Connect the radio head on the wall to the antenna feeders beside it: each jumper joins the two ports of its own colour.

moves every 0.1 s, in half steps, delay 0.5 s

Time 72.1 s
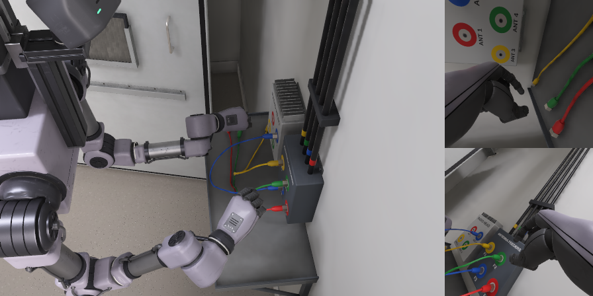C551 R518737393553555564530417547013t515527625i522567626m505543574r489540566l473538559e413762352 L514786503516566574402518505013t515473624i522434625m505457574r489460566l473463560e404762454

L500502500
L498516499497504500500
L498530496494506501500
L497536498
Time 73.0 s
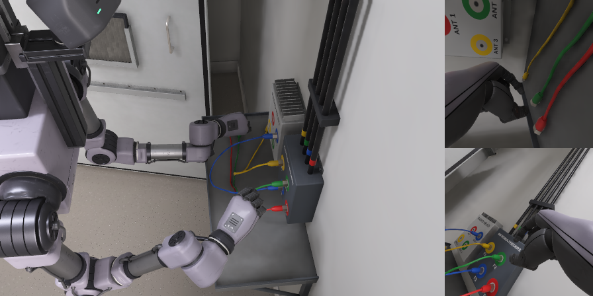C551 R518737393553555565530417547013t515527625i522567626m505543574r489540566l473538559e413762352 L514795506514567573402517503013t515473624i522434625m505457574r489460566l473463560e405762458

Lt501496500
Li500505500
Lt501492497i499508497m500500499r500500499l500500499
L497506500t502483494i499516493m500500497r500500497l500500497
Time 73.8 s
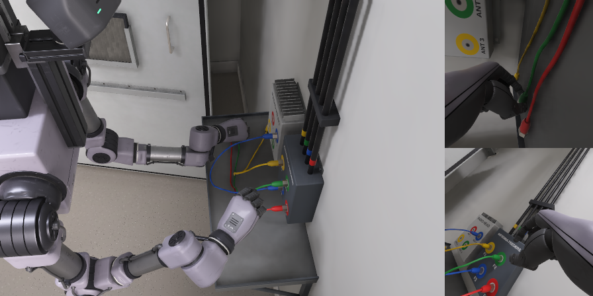C551 R518737393553555565530417547013t515527625i522567626m505543574r489540566l473538559e413762352 L514802506515567573402517504004t514467625i522439626m505457574r489460566l473463560e405762459

Lt507479492m500500497r500500497l500500498
hold
L496502499499502502500m500500497r500499497l500499498
L497486490499510502500
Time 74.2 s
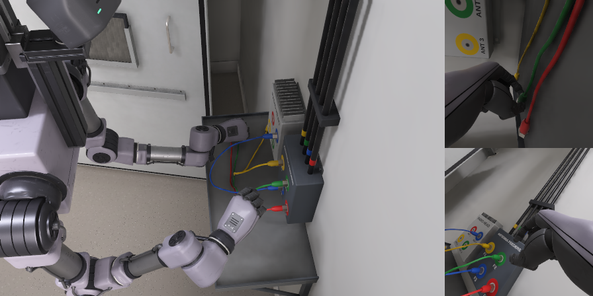C551 R518737393553555565530417547013t515527625i522567626m505543574r489540566l473538559e413762352 L514802506515567573402518504000t512464623i522441625m505457572r489460563l473463557e405762459

L499468479497518500500m500500497r500499498l500499498
L503456467494530498500t507485495i499516493m500500497r500499498
L504452460492540497500t506491497i499510496m500499498l500499498
L503456457492544494500t506490497i499511496r500499499
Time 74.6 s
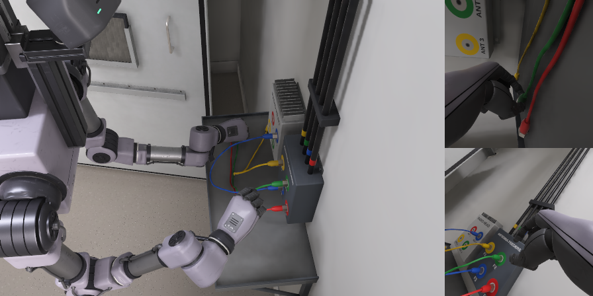C551 R518737393553555565530417547013t515527625i522567626m505543574r489540566l473538559e413762352 L514802506515567573402518504001t512464624i521441625m505456568r489460559l473463554e405762459

L505460458492544494500t505486496i499514495m500499499r500499499l500499499
L507464459491546495500t503483495i498516494l500499500
L507466459491550495500t503481493i499518492r500499500
L508466461489552494500t503479492i498521491
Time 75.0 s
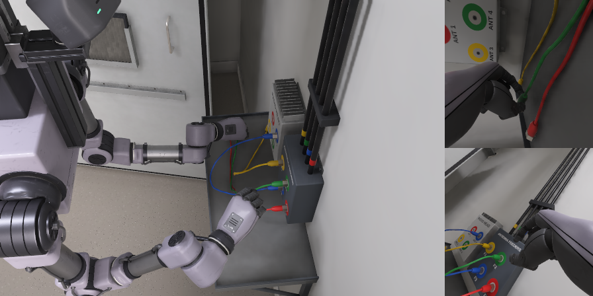C551 R518737393553555565530417547013t515527625i522567626m505543574r489540566l473538559e413762352 L514796501524568569403518516001t512465624i521441625m505456564r488459557l473461552e401762457

L509464459489554494500t504477491i498523489
L512464456489556494500
L516464454489556494500t506478491
L523464455488554496500
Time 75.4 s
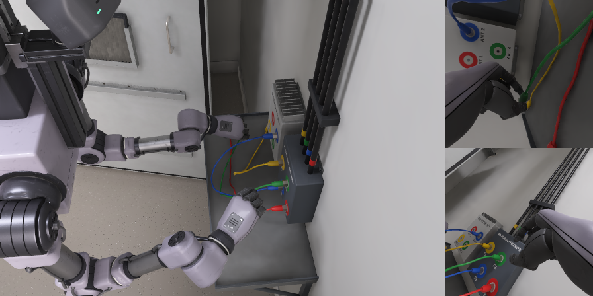C551 R518737393553555565530417547013t515527625i522567626m505543574r489540566l473538559e413762352 L516788492547570553414523545003t515466624i522441625m505455563r488457555l472460551e396762459

L530462455490552497500
L538470468492540497500
L539480480494528498500
L526492490496514499500
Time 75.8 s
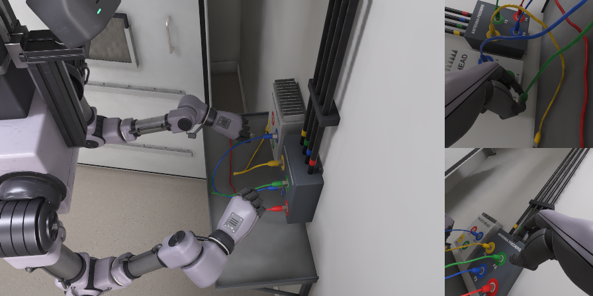C551 R518737393553555565530417547013t515527625i522567626m505543574r489540566l473538559e413762352 L518781483564570530434530569002t513465624i521441625m505455562r488457556l472460551e394760474

Lt506481493i498519491
Lt506488496i499513495
Lt505491497i499510496
L502500501
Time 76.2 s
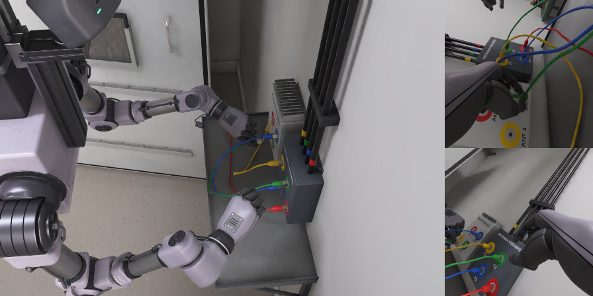C551 R518737393553555564530417547013t515527625i522567626m505543574r489540566l473538559e413762352 L525773471573568498468537587002t513465624i521441625m505455562r488457556l472460551e404756487

Lt503489497
L502500501
hold
L500500503
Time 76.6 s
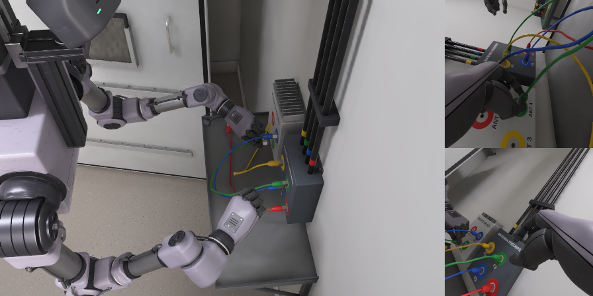C551 R518737393553555565530417547013t515527625i522567626m505543574r489540566l473538559e413762352 L528772470573568492473539588002t514465624i521441625m505455562r488457556l472460551e409755487

hold
hold
hold
L507500501500504503500t502487496i499511496
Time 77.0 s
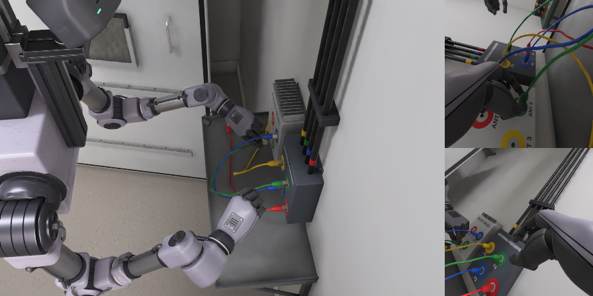C551 R518737393553555565530417547013t515527625i522567626m505543574r489540566l473538559e413762352 L529772470573568492473539588003t515466624i522441625m505455562r488457556l472460551e409755487

L513498500500508503500i499512496
L517496501499506502500
L514498501
L514500501
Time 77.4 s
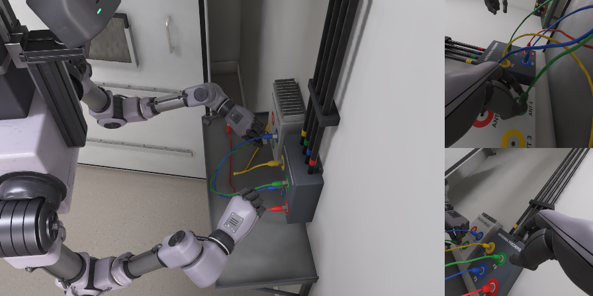C551 R518737393553555565530417547013t515527625i522567626m505543574r489540566l473538559e413762352 L529772470573568492473539588003t515466624i522441625m505455562r488457556l472460551e409755488

L514498501
L517496501t503486496i499513495
L519494502t503483494i499516493
L522494502t502480493i498518492
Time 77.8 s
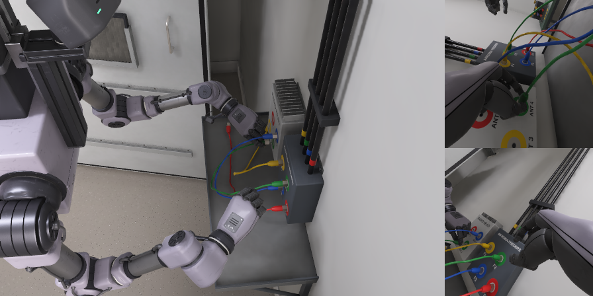C551 R518737393553555564530417547013t515527625i522567626m505543574r489540566l473538559e413762352 L531771470572569489476539589003t514466624i522441625m505455562r488457556l472460551e413754488

L523494503t502477491i498520491
L526494503t503474490i498523490
L525492504t503472488i498525488
L525492504
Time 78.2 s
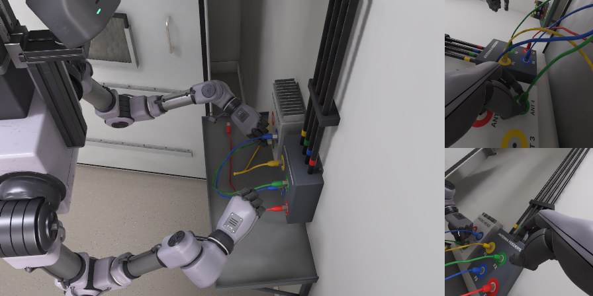C551 R518737393553555565530417547013t515527625i522567626m505543574r489540566l473538559e413762352 L533771470571569489476539589003t515466624i521441625m505455562r488457556l472460551e416754488

hold
hold
L509496502t503474489i498524488
L496500499501500498500
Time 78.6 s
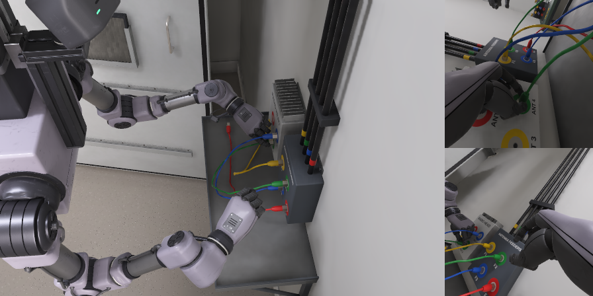C551 R517737393552556564531417547013t515527625i522567626m505543574r489540566l473538559e413762352 L534771470571570489476539589003t515466624i521442625m505455562r488457556l472460551e418754487

L496500499t503475490i498523489
L496500499
hold
Lt505476491i498522490
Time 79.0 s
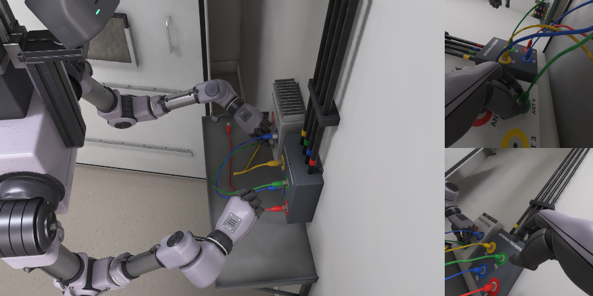C551 R517737393552556565531417547013t515527625i522567626m505543574r489540566l473538559e413762352 L534771470570570488476539589002t515466624i521442625m505455562r488457556l472460551e419753487

L498500499t504482494i499517493
L500500500t501494498i499506498
Lt500501500i500500499
L500500500i500499500
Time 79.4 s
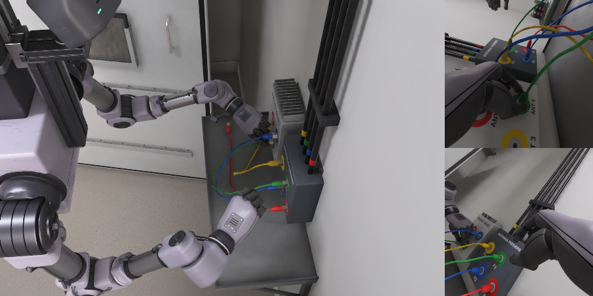C551 R518737393553555565530417547013t515527625i522567626m505543574r489540566l473538559e413762352 L534772470571570489476539589002t514465624i521442625m505455562r488457556l472460551e417754487

Lt500501500
Li500499500
Lt500502500i500498500
Lt501506500i501494500m500501503r500501503l500501502
Lm500501506r500502506l501502505
Li500497500m500500507r500503507l501502506
L497498500t501501500m500500506r500502506l500501505
L479486504m500500506r500501504l500500504
L456472511500496500500r500500503
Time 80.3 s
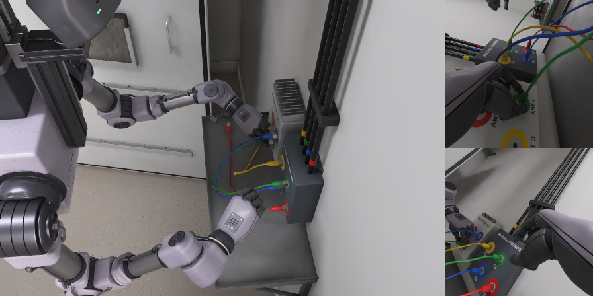C551 R518737393553555565530417547013t515527625i522567626m505543574r489540566l473538559e413762352 L534772470571570489476539589006t513468624i522439625m505455562r488457556l472460551e417754487

L430468524502478501500
L417468531505458504500m500500501
L418476532505448504500
L429484536506444502500
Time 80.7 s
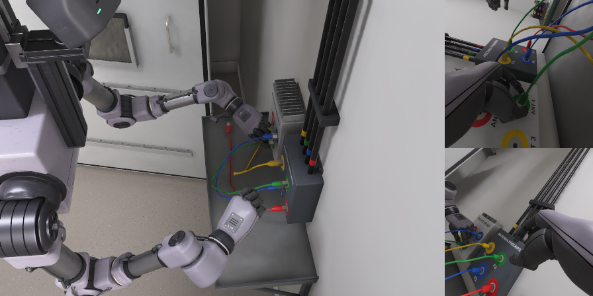C551 R518737393553555565530417547013t515527625i522567626m505543574r489540566l473538559e413762352 L534771470571570489476539589014t514474624i522434625m505456570r489460563l473462557e416754487

L439496539508442503500
L444506542509438505500
L453520544511438506500
L463532547511438506500
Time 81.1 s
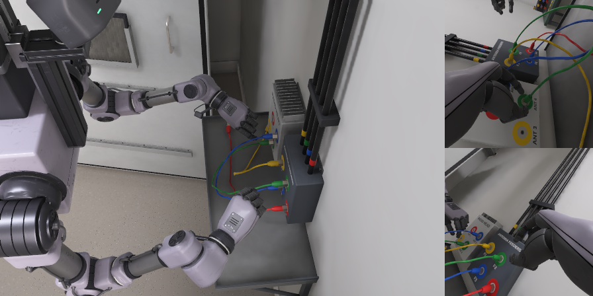C551 R518737393552555565530417547013t515527625i522567626m505543574r489540566l473538559e413762352 L521765475570571501462537585013t515473624i522434625m505456574r489460566l473462559e400753493

L481546544512438507500
L499558540512438507500
L518564535514440508500
L527566539514438508500
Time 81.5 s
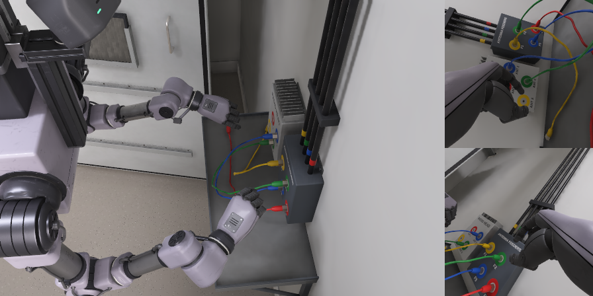C551 R518737393552555565530417547013t515527625i522567626m505543574r489540566l473538559e413762352 L506764484561572532430532564013t515473624i522434625m505456574r489460566l473462559e383757480

L526564551514440508500
L516558561512446507500
L505554558509458505500
L501544541505474504500
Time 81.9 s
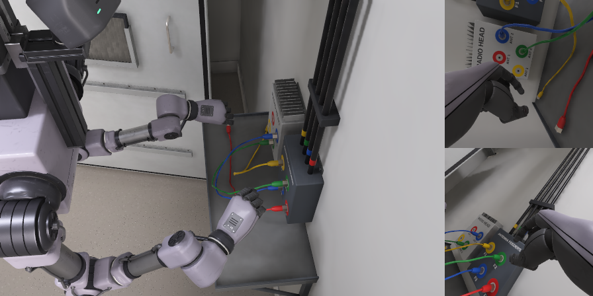C551 R518737393553555564530417547013t515527625i522567626m505543574r489540566l473538559e413762352 L501772495538571559408525529013t515473624i522434625m505456574r489460566l473462559e385761458

L498528519503488502500
hold
L500502500
L500500500
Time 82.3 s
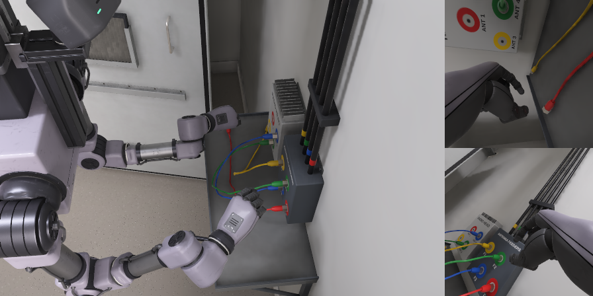C551 R518737393553555564530417547013t515527625i522567626m505543574r489540566l473538559e413762352 L504785506505567574402518491013t515473624i522434625m505456574r489460566l473462559e399762454

L500502500
L498516499497502500500
L500532497493504499500
L500540497494504501500
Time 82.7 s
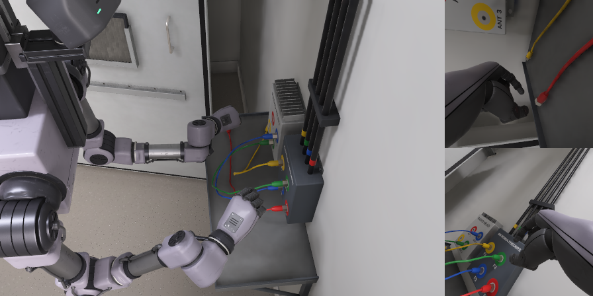C551 R518737393553555564530417547013t515527625i522567626m505543574r489540566l473538559e413762352 L503792512495565576404517479013t515473624i522434625m505456574r489460566l473462559e403762457

L498538499t500499500i500501500
L500532500t500496500i500504500
L500524500t500496500
L500514500t500496500i500504500
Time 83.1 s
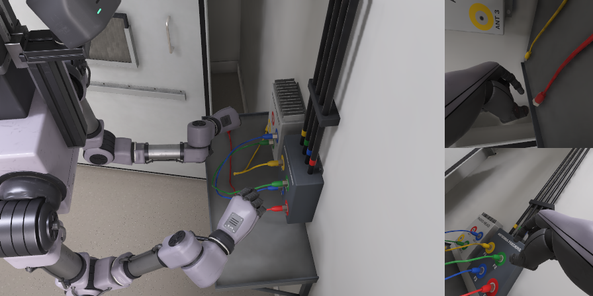C551 R518737393553555565530417547013t515527625i522567626m505543574r489540566l473538559e413762352 L503794511496566575404517480013t515473624i522434625m505456574r489460566l473462559e403762457

Lt501496500i500504500
Lt501496500i500504500
Lt501496500i500505500
Lt501500500i500502500
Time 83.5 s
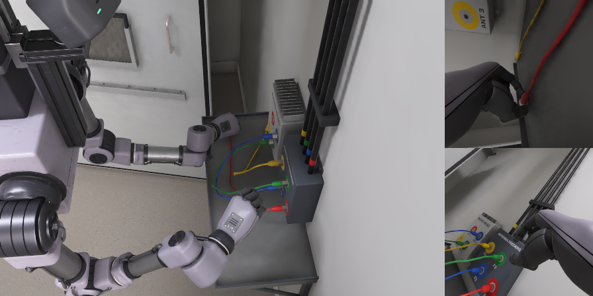C551 R518737393553555564530417547013t515527625i522567626m505543574r489540566l473538559e413762352 L503801511496567574403516481010t515471624i522436625m505456574r489460566l473462559e403762458

Lt501492498i499509497m500500499r500500499l500500499
Lt502483494i499517493m500500497r500500497l500500497
Lt503476491i498524489
Lt503478491i498523489m500500497r500500497
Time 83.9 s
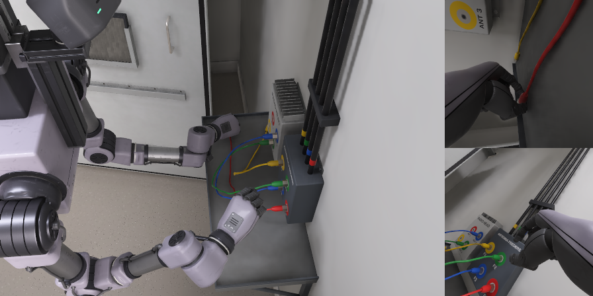C551 R518737393553555565530417547013t515527625i522567626m505543574r489540566l473538559e413762352 L504802511497567574403517481005t515468624i522439626m505456574r489460566l473462559e403762458

Lt504478492i498524489m500500497r500500497l500500498
Lm500500497l500500498
Lt506479492m500500497r500500497l500500498
Lm500500497l500499498
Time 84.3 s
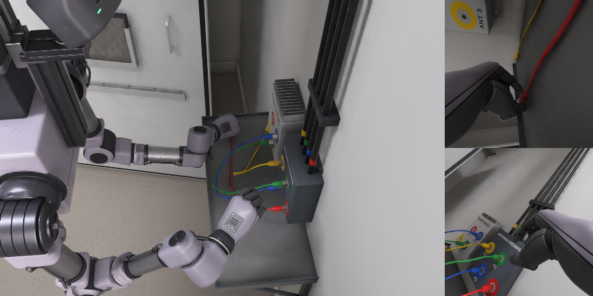C551 R518737393553555565530417547013t515527625i522567626m505543574r489540566l473538559e413762352 L504802511497567574403517481002t514465624i522440626m505456572r489460564l473462557e403762458

L497500498500502500500t507479492m500500497r500499497l500499498
L496478489497510500500
L497452478496522499500m500500497r500499498l500499498
L504432465492538497500t506485495i498518493r500499498
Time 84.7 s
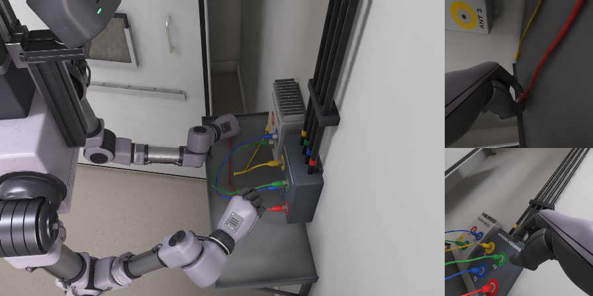C551 R518737393553555565530417547013t515527625i522567626m505543574r489540566l473538559e413762352 L504802511497567574403517481000t512464623i522441626m505456568r489460561l473462555e403762458

L508422458491552495500t506488496i499515494m500499498l500499498
L511426457489558494500t506486495i499518493r500499499
L514432460489560494500t505483494i498520491
L518438464491560495500t504480493i498522490r500499500
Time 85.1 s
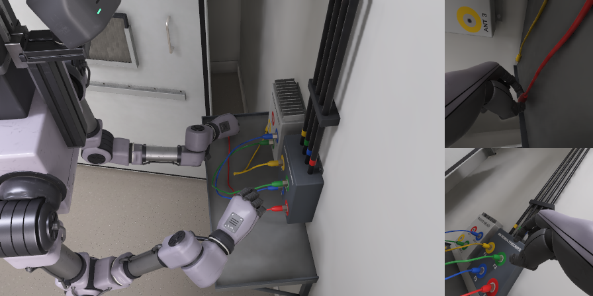C551 R518737393553555565530417547013t515527625i522567626m505543574r489540566l473538559e413762352 L503799510501568574402517486001t512464624i521441625m505456565r488459558l473461553e401762458

L521440463491562495500t504477491i498524489
L523442465491560493500t505477491
L523442465489560491500
L526444464491560493500
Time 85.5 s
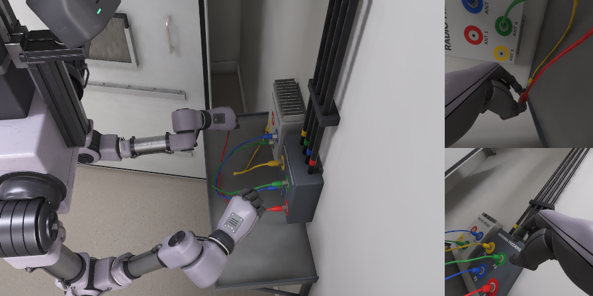C551 R518737393553555565530417547013t515527625i522567626m505543574r489540566l473538559e413762352 L506785502525571565403520516002t514465624i522441626m505455563r488458556l472460551e392762458

L532440466491562493500
L539440467489560491500
L544438466489558491500
L551452474492546494500
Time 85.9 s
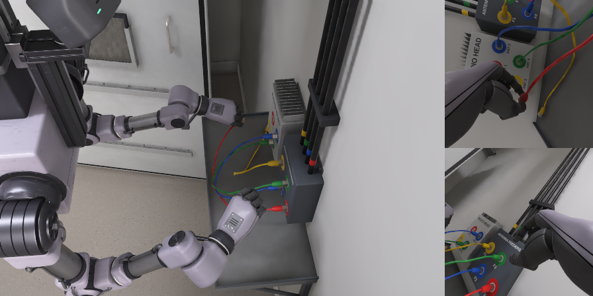C551 R518737393553555565530417547013t515527625i522567626m505543574r489540566l473538559e413762352 L512771491556573540423527558002t513465624i521442625m505455563r488457556l472460550e389759474

L553472488495530496500
L534488496
L513496500
L500502503499502502500t506484495i499517493
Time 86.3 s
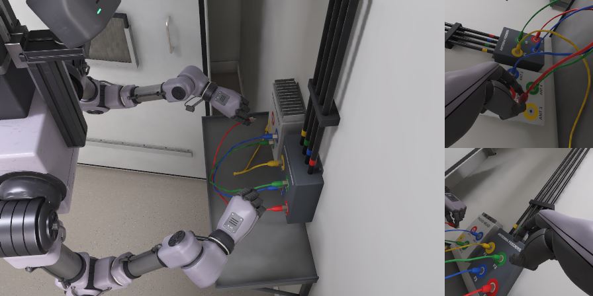C551 R518737393553555565530417547013t515527625i522567626m505543574r489540566l473538559e413762352 L519758482571570507457536583002t513465624i521442625m505455563r488457556l472460550e395750499

Lt506490497i499511496
L502500501500500500500
Lt504489497
Lt502489497
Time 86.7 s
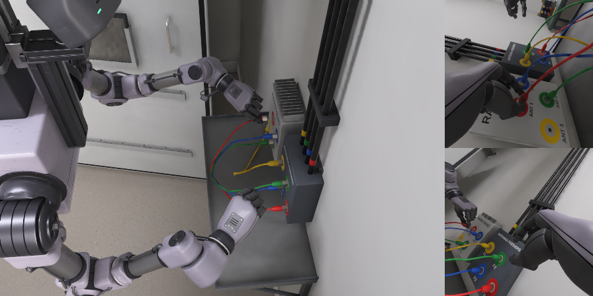C551 R518737393553555564530417547013t515527625i522567626m505543574r489540566l473538559e413762352 L528753479573568492474539588002t513465624i521442625m505455563r488457556l472460550e409746504

hold
hold
L509498502501504506500t502487496i499512495
L516494500499508512500
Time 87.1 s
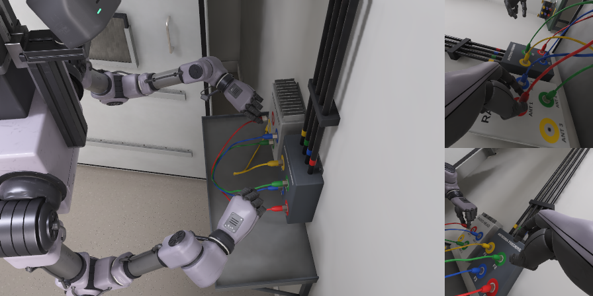C551 R518737393553555565530417547013t515527625i522567626m505543574r489540566l473538559e413762352 L528753479573568491474539588003t517467624i521441626m505455563r488457556l472460550e409746504

L520494500498506509500t502485495i499514494
L516498500t502487496i499513495
L512500501
L513498503t502487496
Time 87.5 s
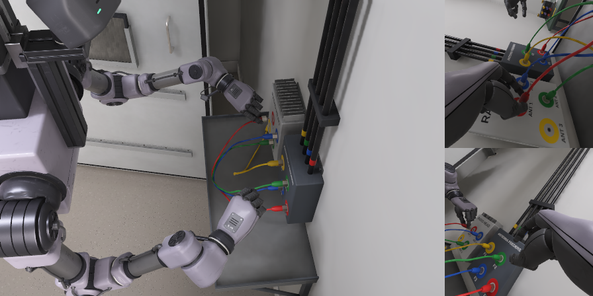C551 R518737393553555565530417547013t515527625i522567626m505543574r489540566l473538559e413762352 L528753479572568491474539588004t516467624i521441626m505455563r488457556l472460550e409746504

L518496504t502485496i499514495
L519494502t502483494i499516493
L520494503t501480493i498519492
L522494505t501477491i498521490
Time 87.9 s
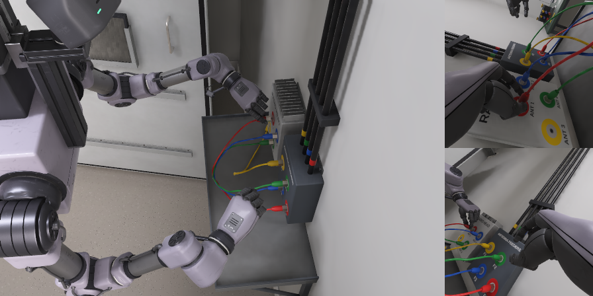C551 R518737393553555564530417547013t515527625i522567626m505543574r489540566l473538559e413762352 L531752479568572488475538589003t515467624i521441625m505455563r488457556l472460550e416745503

L525494504t501474490i498523489
L525492504t502472488i498526487
L525492504
hold
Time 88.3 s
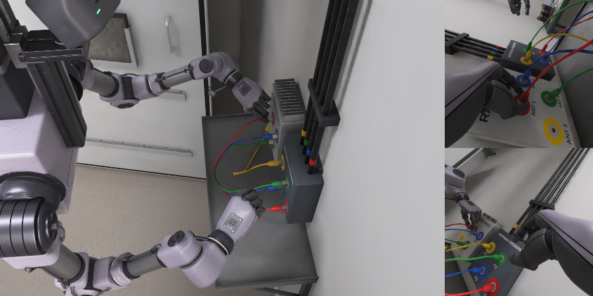C551 R517737393553556565530417547013t515527625i522567626m505543574r489540566l473538559e413762352 L533752479568572488475538589003t517467624i521442625m505455563r488457556l472460550e419746501

hold
L508496503t502473489i498524488
L494500501500500497500
L493500499500500500500t502475490i498523489
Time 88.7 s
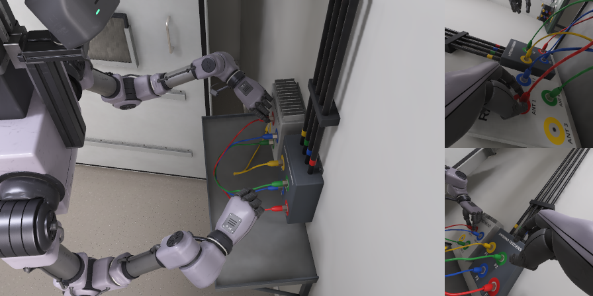C551 R517737393552556564531417547013t515527625i522567626m505543574r489540566l473538559e413762352 L534752479567573488475538589003t516467624i521442625m505455563r488457556l472460550e421746500

hold
hold
hold
L500498500t504482494i499517493
Lt501494498i499506498
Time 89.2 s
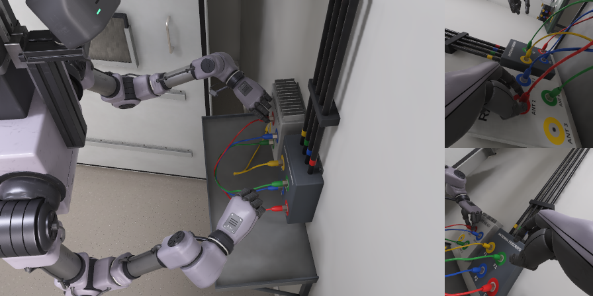C551 R518737393553555564530417547013t515527625i522567626m505543574r489540566l473538559e413762352 L533752479568572488475538589003t515466624i521442625m505455563r488457556l472460550e419746501

Lt500501500i500499500
hold
L500500500
Lt500500499i500500499
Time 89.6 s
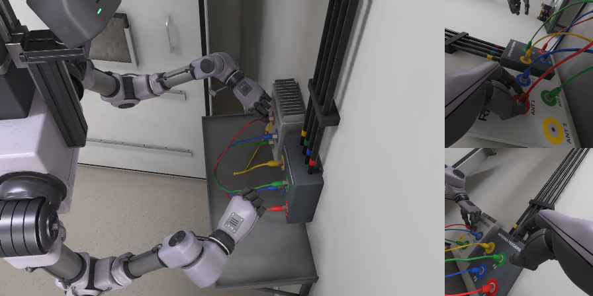C551 R518737393553555565530417547013t515527625i522567626m505543574r489540566l473538559e413762352 L533753479568573488475538589003t514466624i521442625m505455563r488457556l472460550e419746501

Lt500503500i500498500
Lt500506500i500494500m500501503r500501503l500501503
Lt501505500i501493500m500501507r500501505l500501504
Lt501503500i500496500m500501508r500501505l500501504
L496498502t501500500m500500506r500501505l500501505
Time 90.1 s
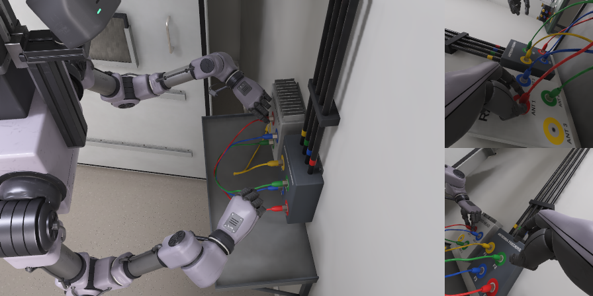C551 R518737393553555565530417547013t515527625i522567626m505543574r489540566l473538559e413762352 L533752479568573488475538589006t514468624i522440625m505455563r488457556l472460550e419746501

L481482508500494500500m500500505r500501505l500501504
L465468521500488503500r500501504l500501504
L461476553500476510500r500501503
L468492586499462517500
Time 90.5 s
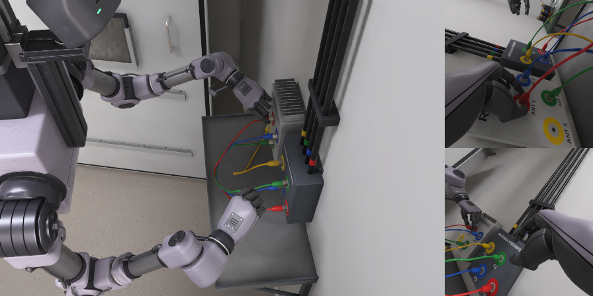C551 R518737393553555565530417547013t515527625i522567626m505543574r489540566l473538559e413762352 L533752479568573488475538589012t514473624i522435625m505456566r488458558l472461553e419746501

L486524598498452519500
L503554596500444520500
L516576584501442521500
L523586574503438522500
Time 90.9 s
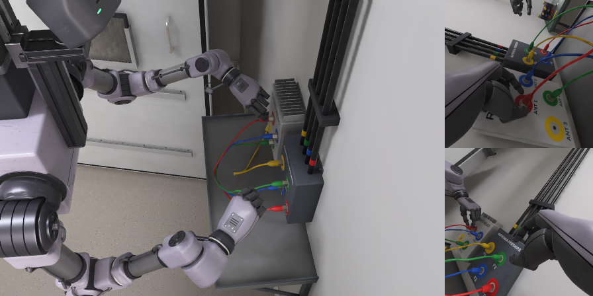C551 R518737393553555565530417547013t515527625i522567626m505543574r489540566l473538559e413762352 L530749481568573491471538588013t515473624i522434625m505457573r489459565l473462558e414743506

L530594559505438522500
L538604543505438522500
L550608514505444522500
L557600489505454519500
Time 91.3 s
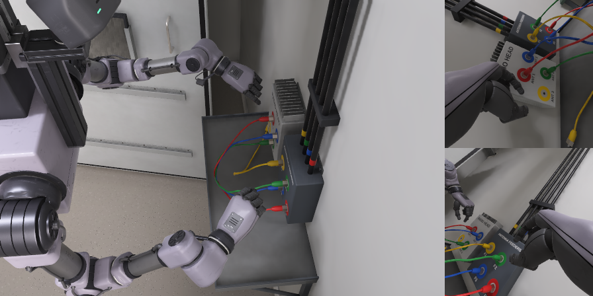C551 R518737393553555565530417547013t515527625i522567626m505543574r489540566l473538559e413762352 L525753501557582510440533573013t515473624i522434625m505457574r489460566l473462559e406739513

L553582478506470512500
L540558478503484505500
L521532489
L508510493
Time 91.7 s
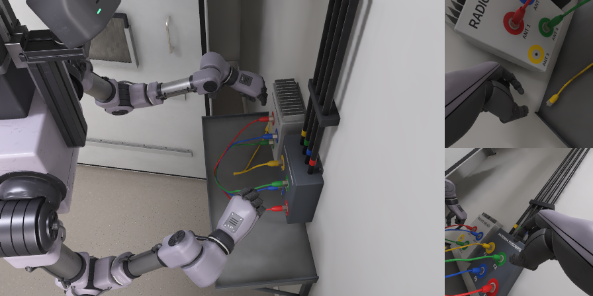C551 R518737393553555564530417547013t515527625i522567626m505543574r489540566l473538559e413762353 L530773516533589532410520539013t515473624i522434625m505457574r489460566l473462559e416751494

hold
hold
L501502498
hold
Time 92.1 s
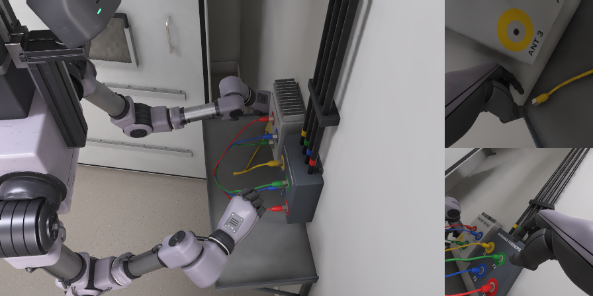C551 R518737393553555564530417547013t515527625i522567626m505543574r489540566l473538559e413762353 L540790514516590540402510517013t515473624i522434625m505457574r489460566l473462559e432753476

L500510500499502502500
L499524502498504503500
L497536500496504502500
L498538499
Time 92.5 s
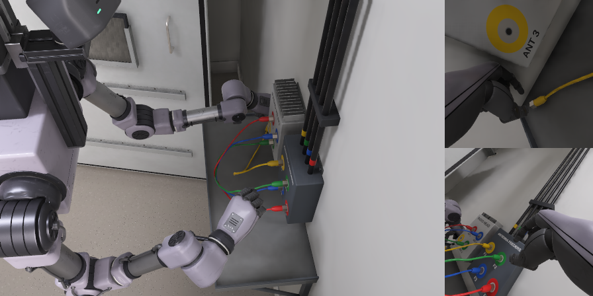C551 R518737393553555565530417547013t515527625i522567626m505543574r489540566l473538559e413762352 L541791513516590540402510516013t515473624i522434625m505457574r489460566l473462559e433753475

L498534499
L500524500
L500516500t500497500i500502500
L500508500t500496500i499503500
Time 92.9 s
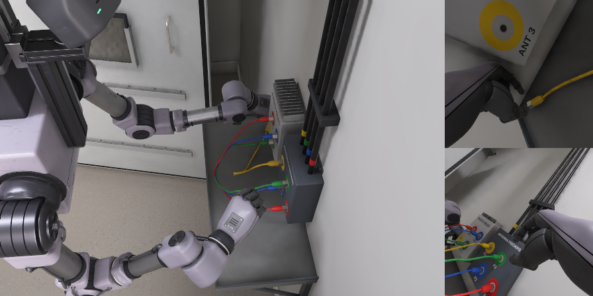C551 R518737393553555565530417547013t515527625i522567626m505543574r489540566l473538559e413762352 L541794513516591539402509518013t515473624i522434625m505457574r489460566l473462559e434752475

L499504504504500498500i500503500
L497504513511500496500
L495506519521500493500t501491498i499509498m500500498r500500498l500500499
L494506518526500490500t502483495i498517494m500500497r500500497l500500497
